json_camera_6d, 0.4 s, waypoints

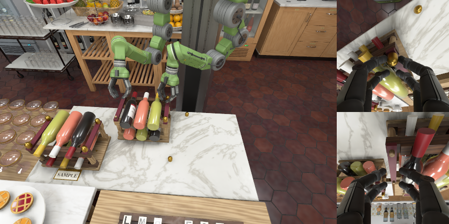R -256 -87 907, -5 97 24, 100 7 -6, 27, tips 18 -21 147, 18 21 147, -18 21 147, -18 -21 146. L -11 -74 930, -17 83 53, 83 41 -38, 22, tips 18 18 147, 18 -20 147, -18 -14 146, -18 15 146. Base. Camera 809, 0 -69 -73
{"right": {"position": [-0.256, -0.087, 0.907], "rotation": [0.074, -0.238, 0.968, 0.996, 0.067, -0.059], "gripper": 0.027, "thumb": [0.018, -0.021, 0.147], "index": [0.018, 0.021, 0.147], "middle": [-0.018, 0.021, 0.147], "ring": [-0.018, -0.021, 0.146]}, "left": {"position": [-0.011, -0.074, 0.930], "rotation": [0.533, -0.371, 0.760, 0.829, 0.411, -0.380], "gripper": 0.022, "thumb": [0.018, 0.018, 0.147], "index": [0.018, -0.020, 0.147], "middle": [-0.018, -0.014, 0.146], "ring": [-0.018, 0.015, 0.146]}, "base": [0.000, 0.000, 0.000]}

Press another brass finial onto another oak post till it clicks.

{"right": {"position": [-0.256, -0.087, 0.907], "rotation": [0.074, -0.237, 0.969, 0.996, 0.067, -0.059], "gripper": 0.027, "thumb": [0.018, -0.021, 0.147], "index": [0.018, 0.021, 0.147], "middle": [-0.018, 0.022, 0.147], "ring": [-0.018, -0.021, 0.147]}, "left": {"position": [-0.011, -0.074, 0.931], "rotation": [0.533, -0.371, 0.761, 0.828, 0.411, -0.381], "gripper": 0.027, "thumb": [0.018, 0.022, 0.147], "index": [0.018, -0.022, 0.147], "middle": [-0.018, -0.021, 0.147], "ring": [-0.018, 0.020, 0.147]}, "base": [0.000, 0.000, 0.000]}
